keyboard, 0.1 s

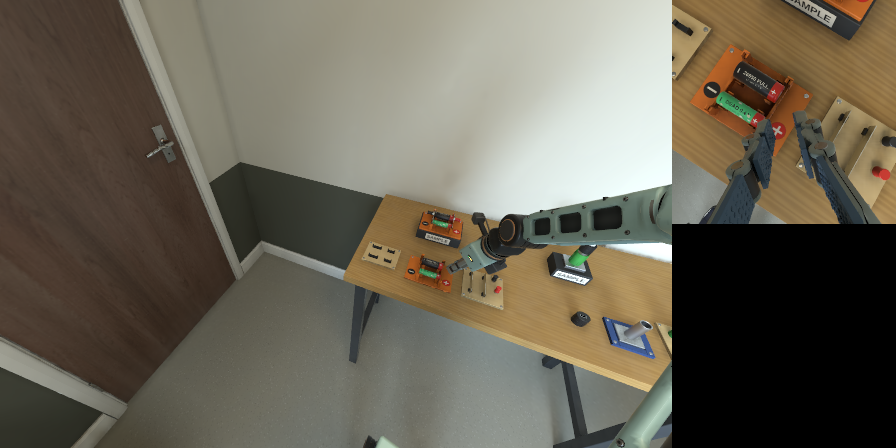R 356 607 488, -4 91 42, 92 -13 37, 24. Base. Camera 699, 0 67 74, 100 0 0

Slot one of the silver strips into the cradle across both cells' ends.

> d6 f1 e4 j1
